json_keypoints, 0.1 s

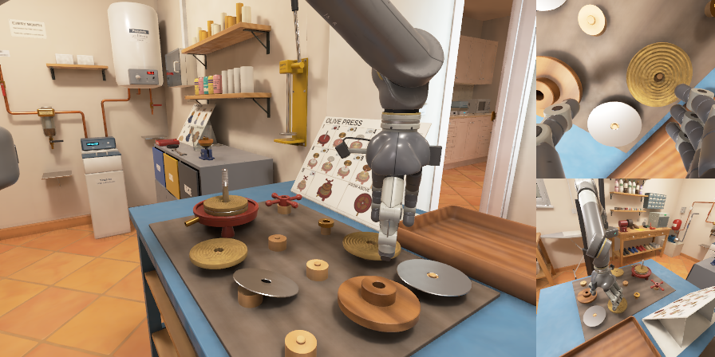R 573 -460 100, 1 1 -100, 98 20 1, 125, tips 0 -75 176, 30 73 178, 0 73 178, -30 73 178. Base. Camera 21 -589 324, 79 57 -24, 58 -81 -1
{"arm": {"points": [570.9, -461.1, 219.8, 501.4, -474.6, 98.7, 643.6, -445.6, 100.9], "thumb": [0.0, -75.3, 175.9], "index": [30.3, 73.2, 178.5], "middle": [0.0, 73.1, 178.2], "ring": [-30.3, 72.7, 178.4]}, "base": [0.0, 0.0, 0.000]}

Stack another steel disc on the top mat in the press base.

{"arm": {"points": [569.8, -510.8, 211.4, 500.5, -523.9, 90.0, 643.8, -496.7, 92.9], "thumb": [0.0, -75.5, 175.9], "index": [30.3, 72.8, 178.4], "middle": [0.0, 73.1, 178.0], "ring": [-30.3, 73.0, 178.4]}, "base": [0.1, 0.0, 0.000]}
